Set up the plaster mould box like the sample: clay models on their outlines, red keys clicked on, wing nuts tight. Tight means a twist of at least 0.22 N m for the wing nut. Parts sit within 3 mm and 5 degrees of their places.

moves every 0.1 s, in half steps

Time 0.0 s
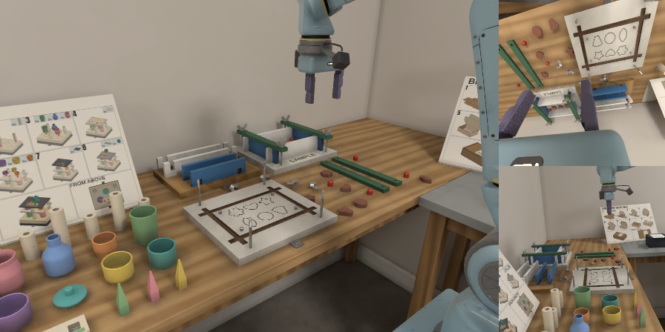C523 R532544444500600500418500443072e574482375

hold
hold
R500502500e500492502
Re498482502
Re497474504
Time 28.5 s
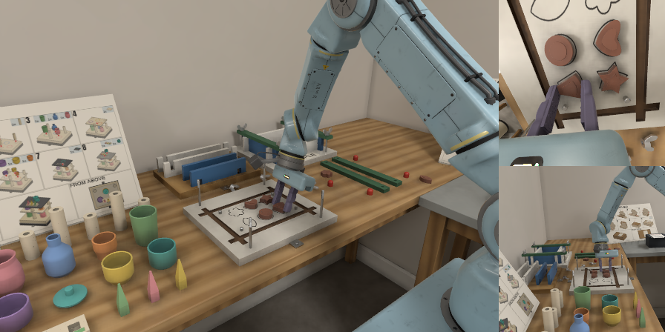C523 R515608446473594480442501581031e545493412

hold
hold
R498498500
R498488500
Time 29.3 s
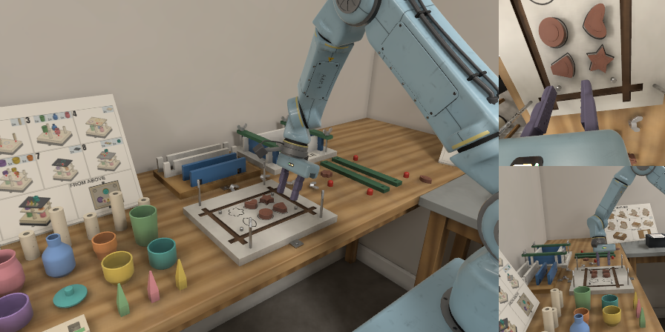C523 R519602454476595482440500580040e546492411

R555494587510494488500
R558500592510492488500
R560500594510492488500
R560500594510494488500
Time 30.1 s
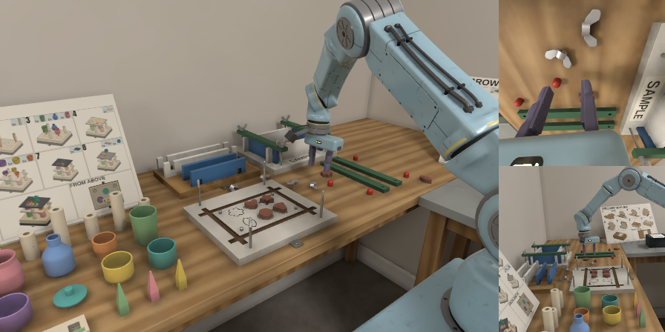C523 R546601495495600496431500572042e552505427

R553502587510494490500
R537512562507496493500
R520520534505498497500
R508514514
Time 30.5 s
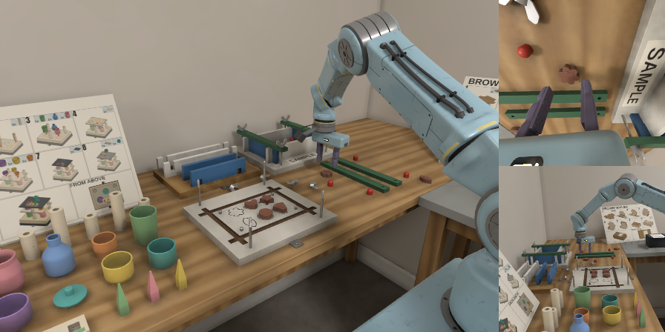C523 R553604506500600500429500570042e555514434

R502506502502500498500
hold
hold
R502514498
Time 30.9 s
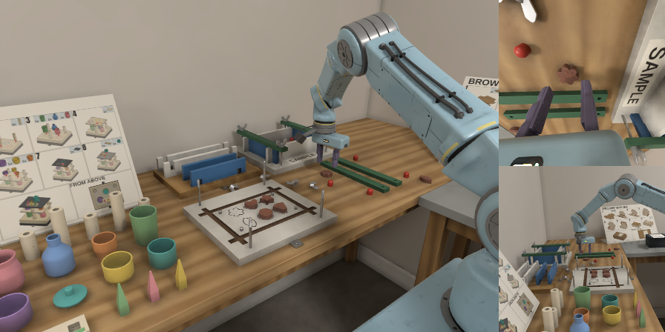C523 R553605506500600501429500570042e555514435

R503528496500498500500
R503534496
R502532498498500500500
R502524498
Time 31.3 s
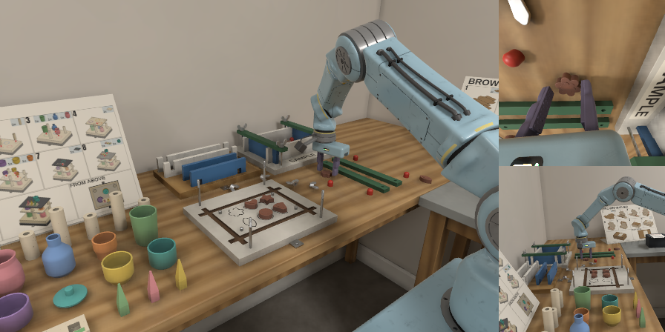C523 R554612506501600500428501570042e555517436

R502514498
hold
R500502498
R500500500500500500487
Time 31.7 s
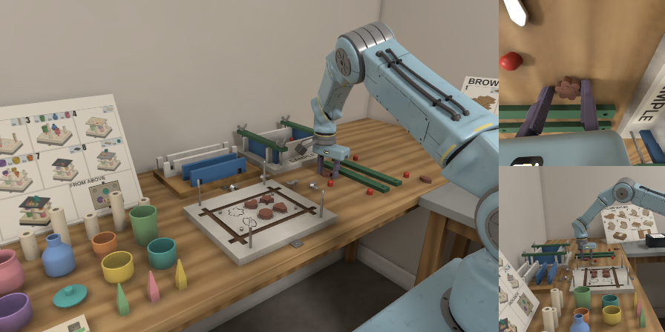C523 R554613505501600500428501570042e555518437

R500500500
hold
hold
hold
R500500500500500500496
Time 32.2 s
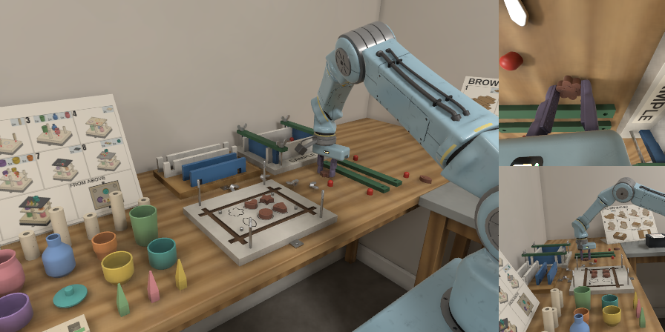C523 R554613506501600500428501570032e555518437

hold
hold
R500478500
R495456495
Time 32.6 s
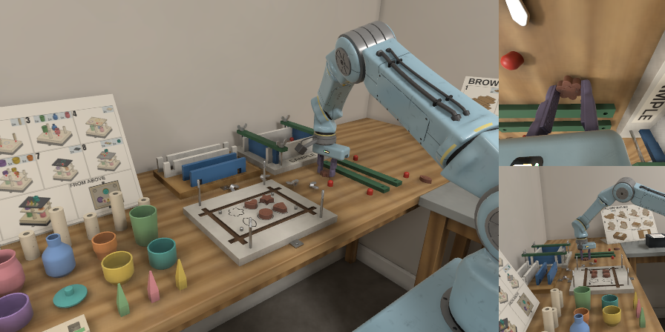C523 R554612506501600500428501570032e555517436

R469456470500502500500
R439474442500504500500
R420484426500506498500
R419490422500506498500
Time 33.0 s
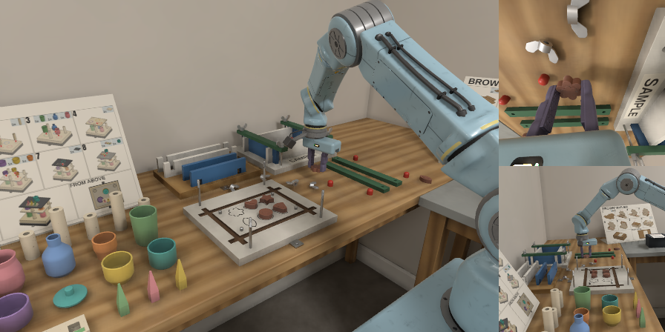C523 R543604495501600500430500572032e548508427

R415496419500506500500
R415496419500506500500e444476439
R415494419498506500500e444480437
R415494419498506500500
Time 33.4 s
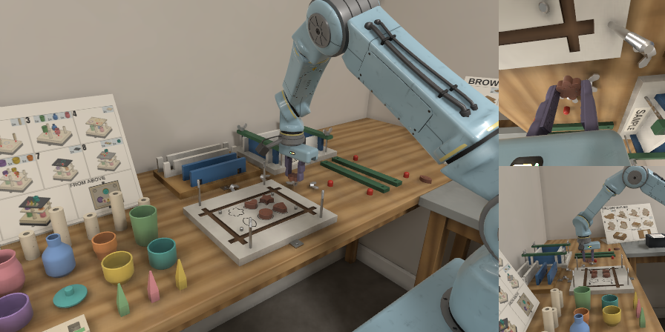C523 R524603477501600500434500575032e536502414

R415496419500508500500
R415496417500506500500
R415494419500506500500
R415494419500506500500
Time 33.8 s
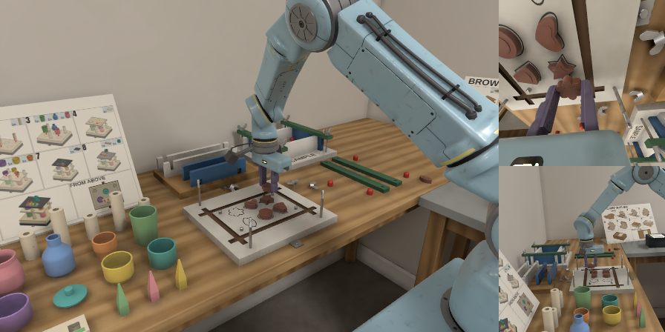C523 R505602460501600501438500578032e526499400

R417496420498506500500
R424500427498506502500
R448516450
R474528475500502500500
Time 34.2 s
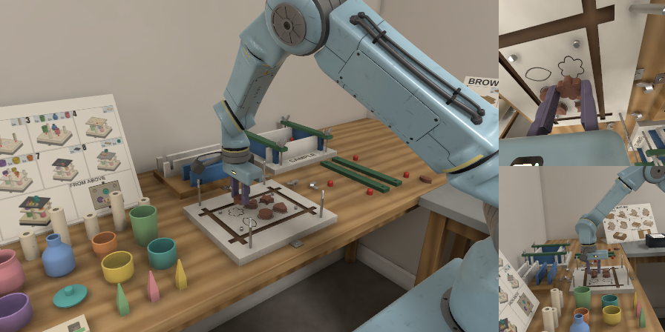C523 R490603444501600500441500581032e518500388

R490522490
hold
hold
hold
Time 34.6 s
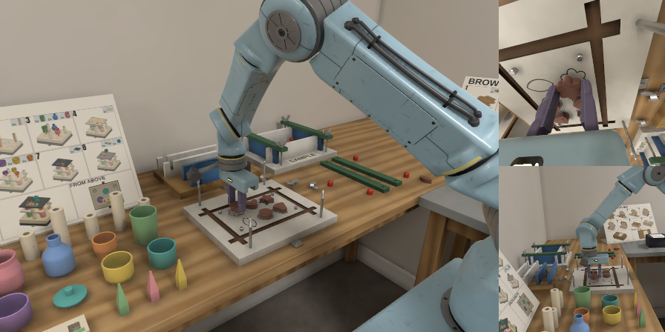C523 R488606443501600500442501581032e517502388

R497508504
R495514507
R497514506
R500508502
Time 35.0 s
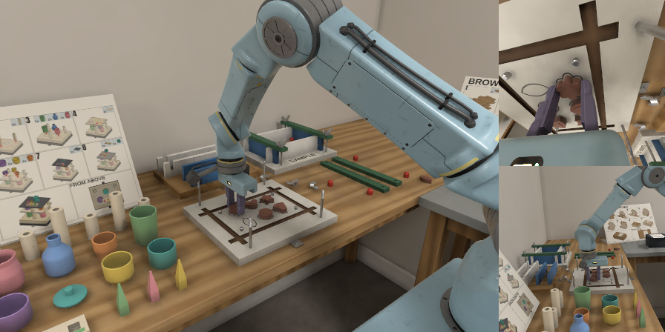C523 R488608444501600500441501581032e516503389

R500504500
R500502500500502500500
hold
hold
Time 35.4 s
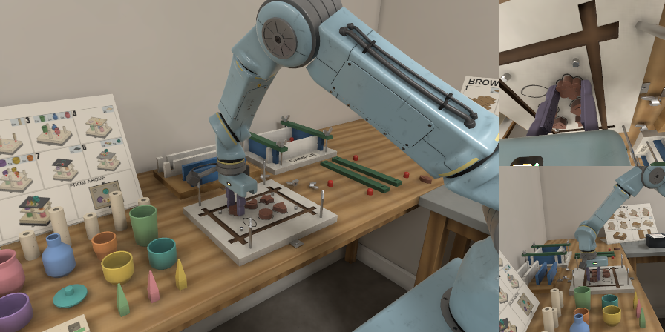C523 R488609444501600500442501582032e516504389

R500500500500500500510
R500500500500500500506
hold
hold
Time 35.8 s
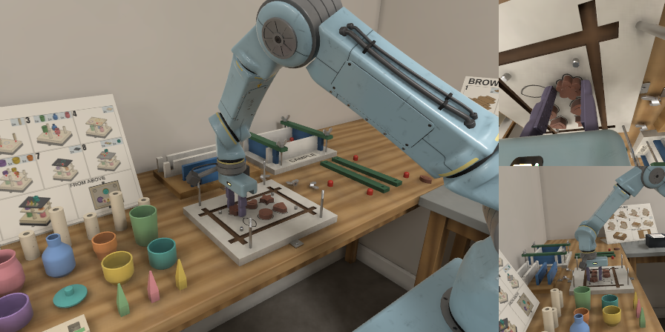C523 R488609444501600500442500582038e516504389

R500494502
R500480502
R515472507500492500500
R543470518497482504500
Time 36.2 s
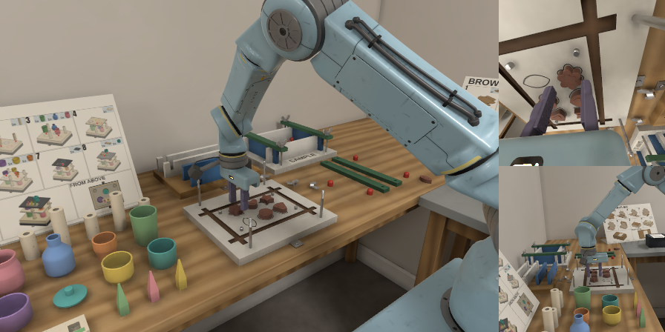C523 R490604445500600500439501579038e518501389

R572476529495472505503
R595482538495464505500
R601492539495460505500
R605494539495460505500
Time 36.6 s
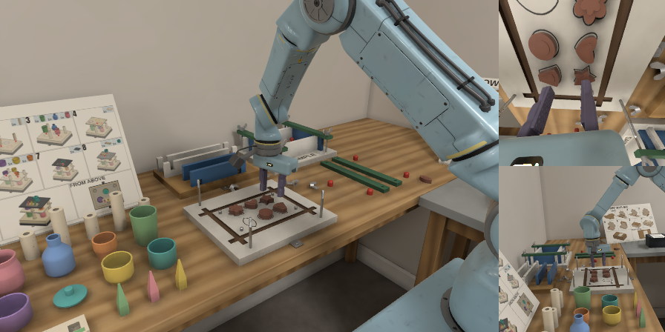C523 R511601453497600495419500559041e532494400

R605494539493460505500
R605494539491458502500
R607494540491458502500
R605492539493460503500
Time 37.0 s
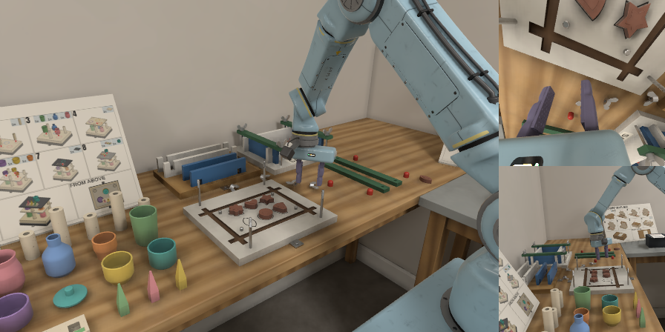C523 R534600462497599488405501531041e548491411

R607494540493460503500
R607494540492458501500
R607494540492460501500
R606494542492460501500
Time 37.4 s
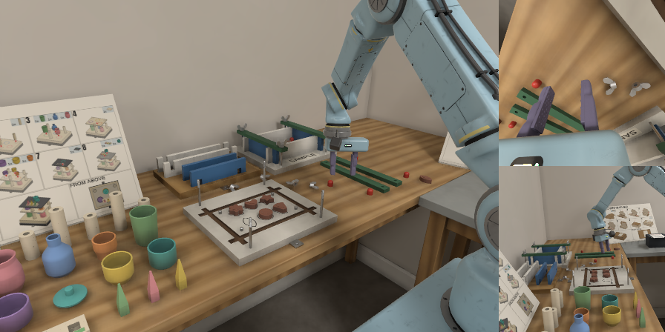C523 R558598471500598481400500500041e563491420

R609494540492458499500
R605494540492458499500
R607494540492460499500
R610494543492460497500
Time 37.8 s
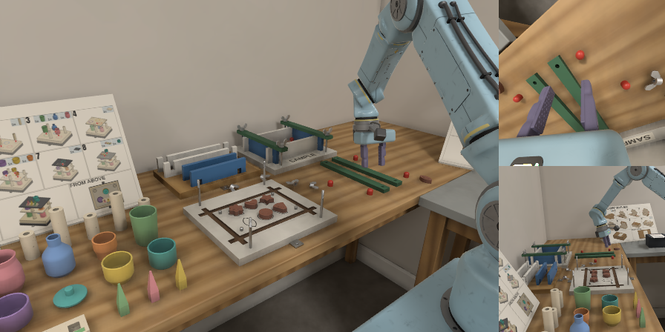C523 R582597480508597476405500469041e576495427

R609494540492458497500
R607494540492458497500
R608494542495460495500
R606494542495460495500
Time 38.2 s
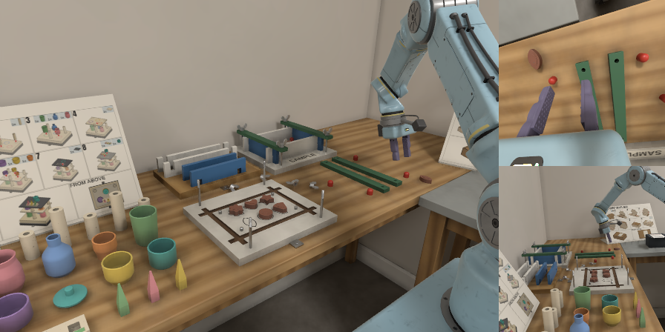C523 R606595489518595475419500442041e587501433

R589496535495466495500
R566496526497474495500
R538498515498484498500
hold
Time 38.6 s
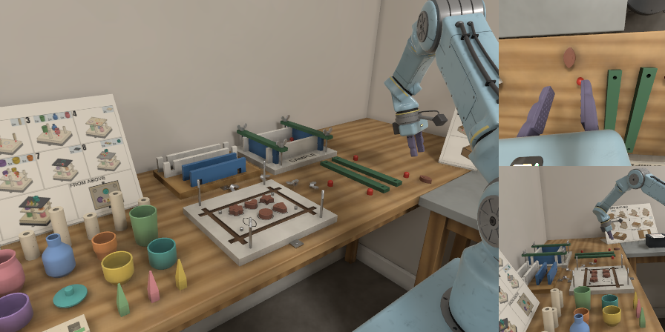C523 R619594493525594476430500429041e593505436

R504500501
hold
hold
R505508497509510508492
R514516492518522515500
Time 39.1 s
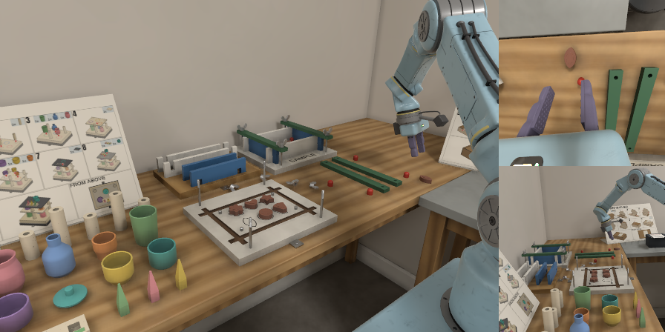C523 R619595493522595478428501431040e595504436

R525524486529532522500
R525530484534536525500
R523534488527530519500
R516532493518518511500
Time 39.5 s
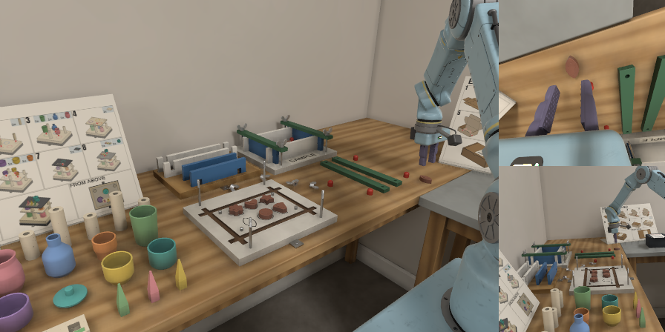C523 R624601490504600495414501450033e606499431

R505522497509510506500
R502506498
hold
hold
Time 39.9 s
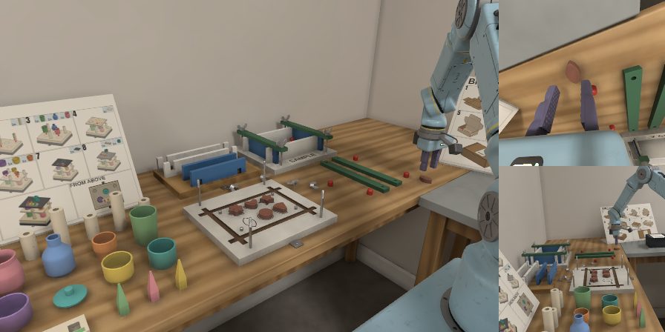C523 R625604490501600499411501454033e608500431

R500514498
R500530498
R500536500500502500500
R502532500
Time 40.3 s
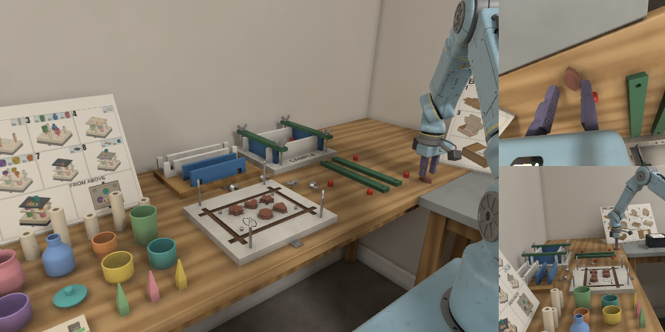C523 R625610490501600499411501454033e608502433

R502524500
R504514501
hold
hold
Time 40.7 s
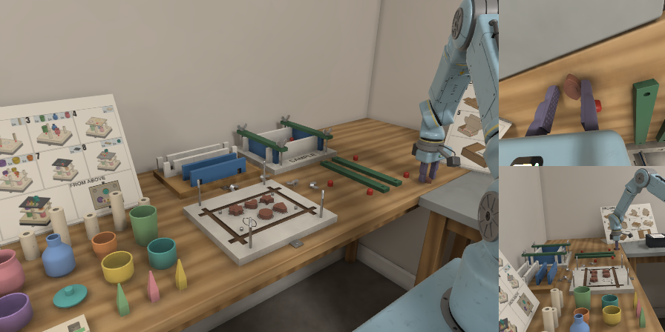C523 R626613490501600500411501454033e609505434

R500500500500500500487
hold
hold
hold
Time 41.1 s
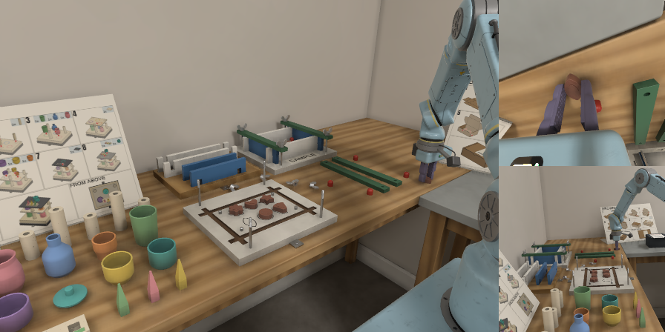C523 R626613490501600500411501454022e609505434

hold
hold
R496478499500496500497
R485460493500490500497
R457468480500468500497
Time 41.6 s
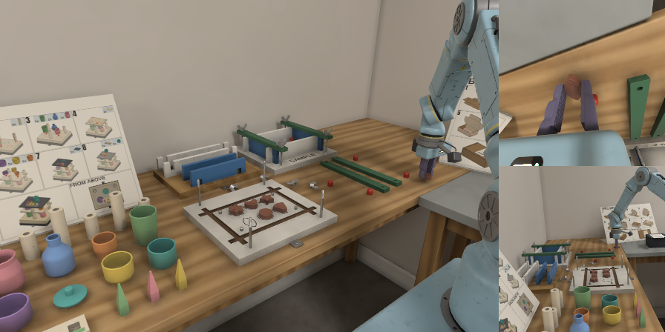C523 R624609489501600500413501451022e608501432

R429488467500446500500
R416496460500436500500
R416494458500436500500
R416494458500436500500
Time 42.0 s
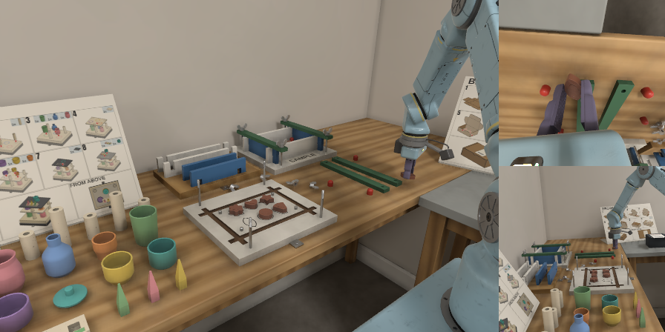C523 R607607481501600500443501418022e603494427

R416496458500438500500
R414496458500436500500
R416496458498438500500
R418496459498438502500
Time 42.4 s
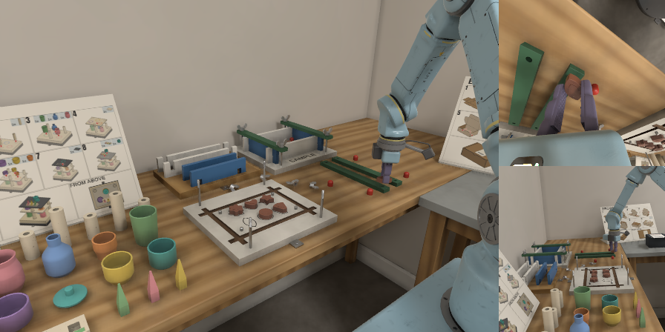C523 R589606472501600500487500401022e597489423

R416496458500436502500
R418496459500436500500
R416496458500436500500
R416496460500438500500
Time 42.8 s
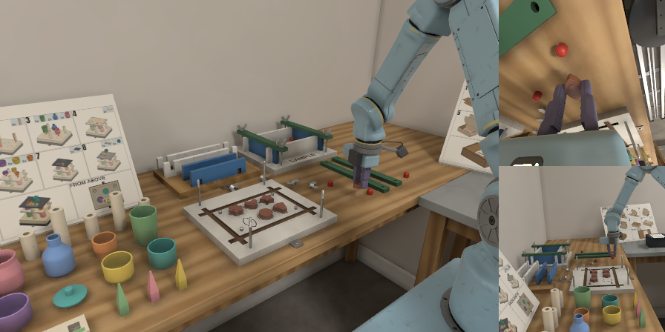C523 R570605463501600500536500407022e590487421

R416496460500436500500
R414496458498436500500
R418496459498438502500
R416496458500436502500
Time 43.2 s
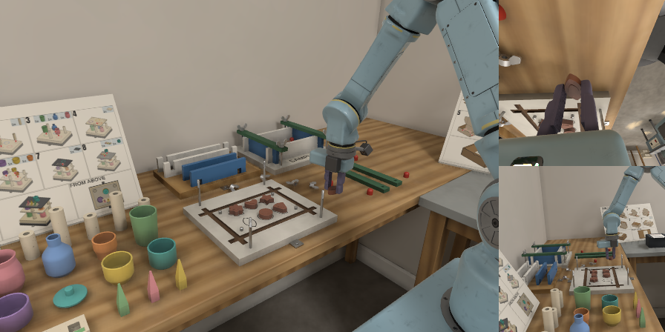C523 R551604454501600500576499435022e582486419

R418496459500438500500
R416496458500436500500
R416496460500436500500
R416496460500436500500
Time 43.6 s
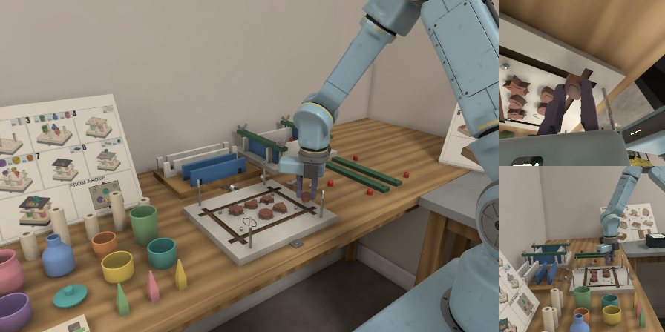C523 R533603445501600500598499478022e574487419

R414496458498436502500e456510498
R418496459498438502500e457512500
R416496458500438500500e459516503
R418496461500438500500e459518503
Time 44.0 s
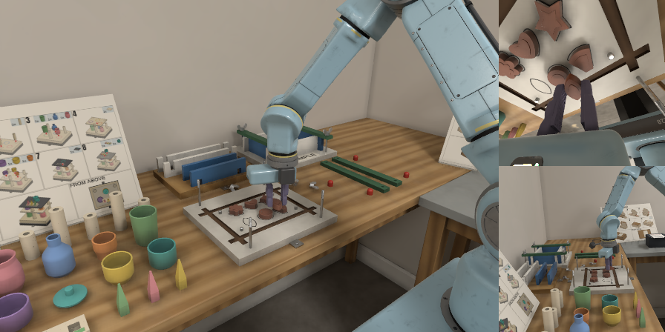C523 R514602436501600500596499527022e564489419

R422500461500440502500e458522505
R442514471500456502500
R468528484500476500500
R487522496500490500500
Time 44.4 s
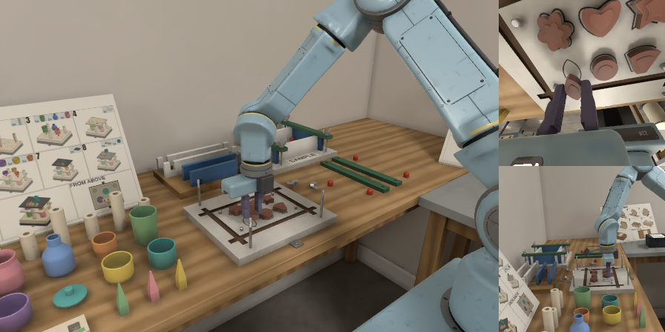C523 R502604430501600500583500556022e556494420

hold
hold
hold
R499506506500502500500
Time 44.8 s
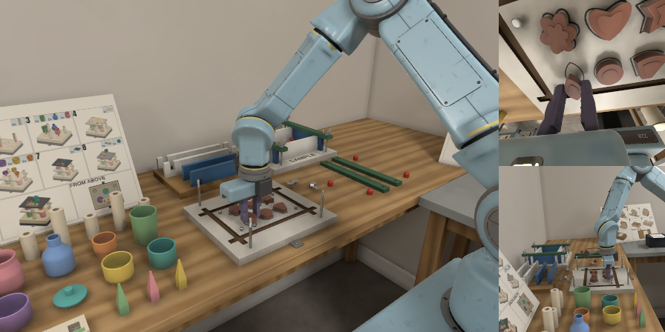C523 R501606430501600500581500559022e556495421

R496512511500504500500
R496514509
R499510504
R500506500
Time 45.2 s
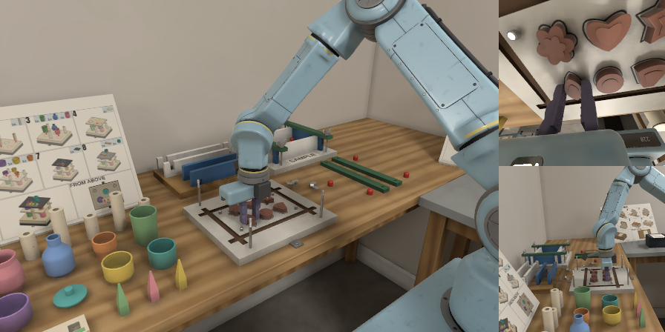C523 R501609431501600500582500557022e555497422

R500502500
hold
hold
R500502500500500500506
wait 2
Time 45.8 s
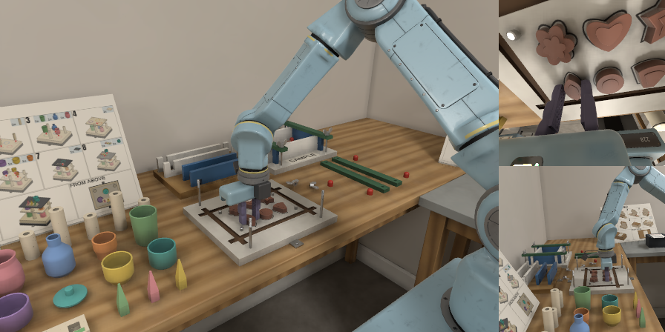C523 R501609431501600500582500557024e554497422

hold
R500492500
R502480502
R509462508500506500500
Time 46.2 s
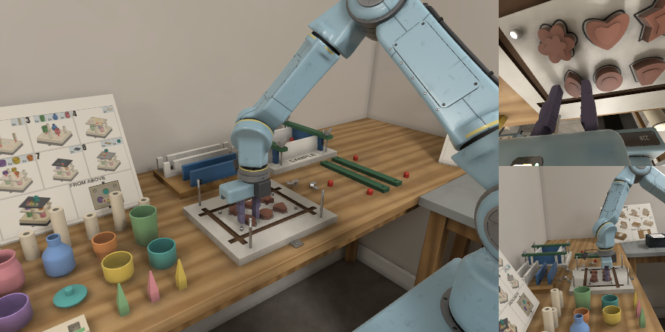C523 R501607431501600500582500557028e555496422

R518444515500514500500
R537450533500530500497
R559480556500548500500
R575500571500558500500
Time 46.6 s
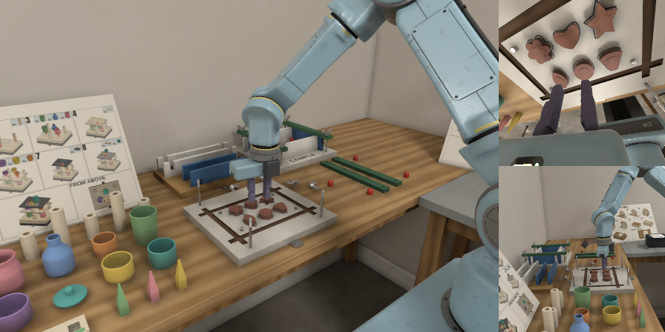C523 R509598439500600500593500537025e564490420

R578504573500560500500
R576504571500560500500
R576506573502562500500
R578506571502560498500
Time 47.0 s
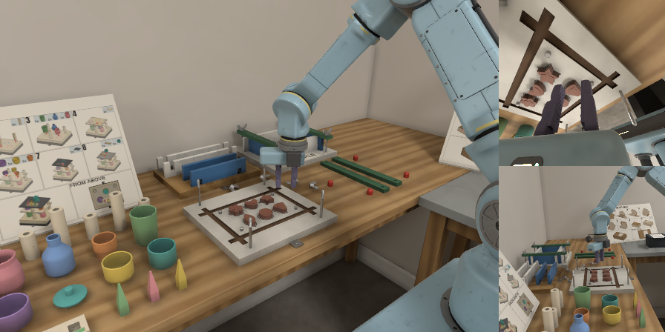C523 R526599455500600500600500490025e573490422

R576506571500560498500
R578506573500562500500
R576504573500560500500
R576504571500560500500
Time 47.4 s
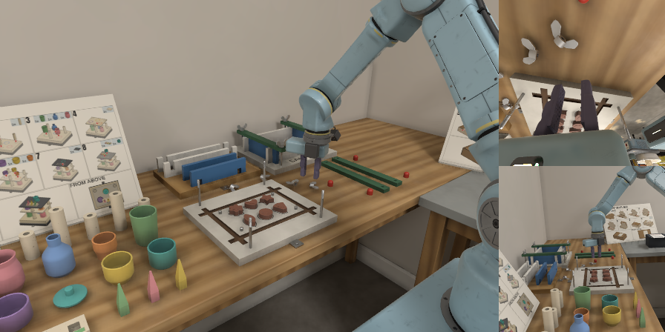C523 R543600471500600500584500446025e581492426

R575506569502558500500
R565510559502550500500
R541520540500532500500
R521522520500516500500
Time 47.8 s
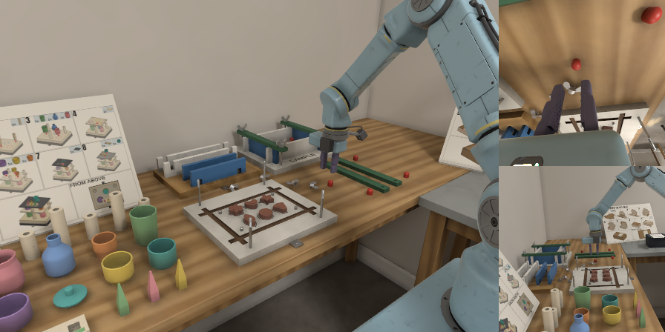C523 R556602482500600500561500421025e586497430

R507510505
hold
R500500500500500498500
hold
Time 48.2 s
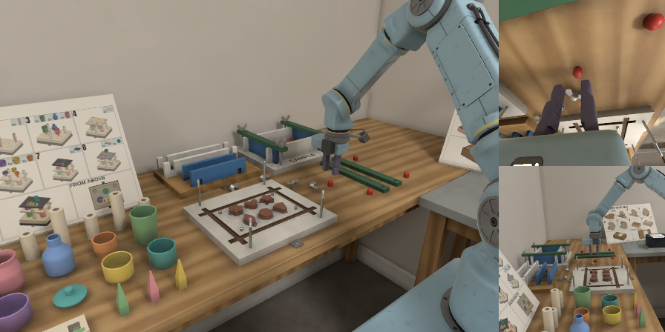C523 R558604484501600500558500418025e586497431

hold
R500508498500514500500
R499520496500530500500
R499532496500534500500
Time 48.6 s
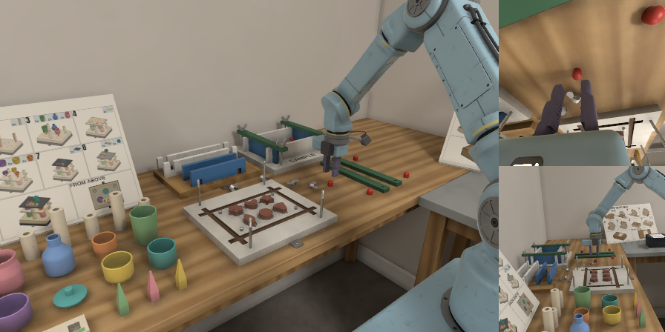C523 R558606483501600500548500412025e584498431

R501536496500530500500
R500530498500518500500
R500522502
R497512504500502500500
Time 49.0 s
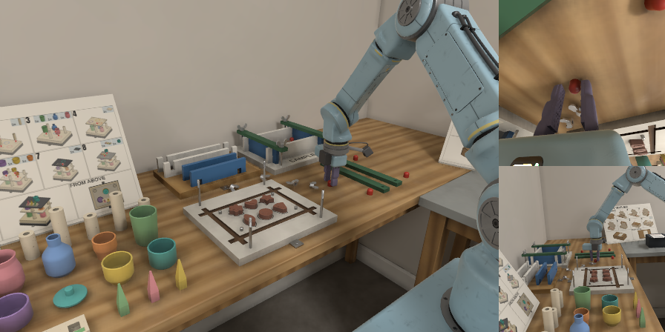C523 R558613483501600500535500406025e582501434

hold
hold
R500500500500498500475
hold
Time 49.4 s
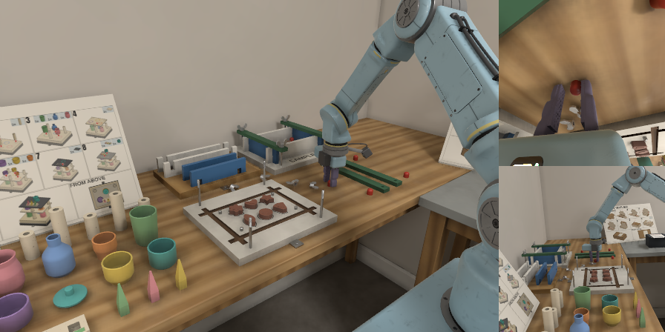C523 R558613483501600500535500406025e582502434

hold
hold
hold
hold
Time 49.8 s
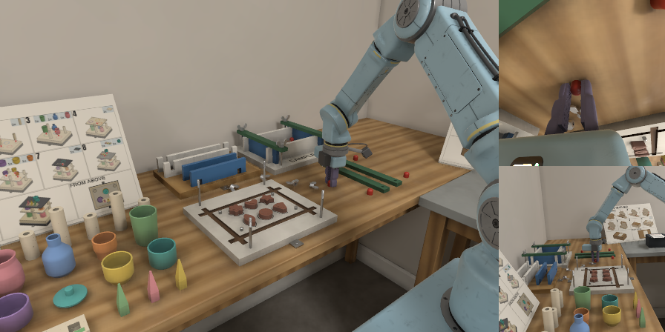C523 R558613483501600500535500406015e582502434

hold
hold
R500480498
R494462491
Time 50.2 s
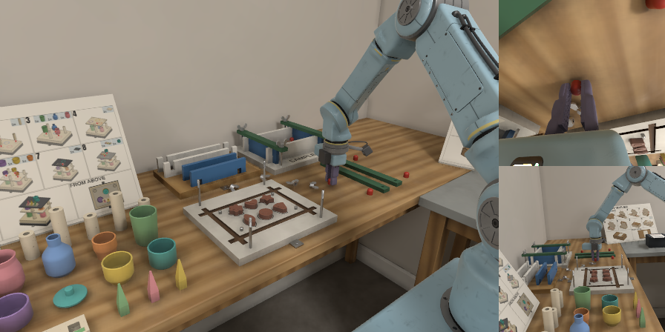C523 R557610483501600500535500406015e582501433

R473466460500494500500
R449482432498486500500
R440490416498484500500
R437492411500484500500
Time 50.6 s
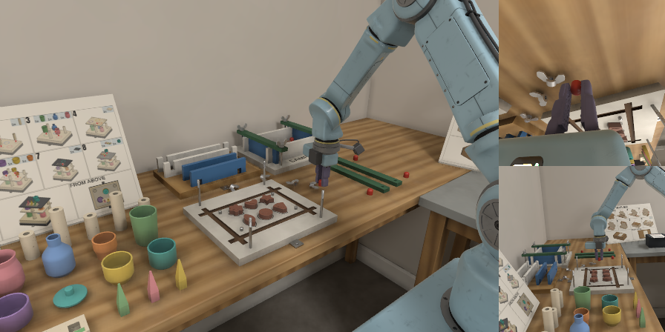C523 R547606468501600500544500410015e577493426

R439492414500484500500
R437492411500482500500
R439492414500482500500
R441494420498484500500
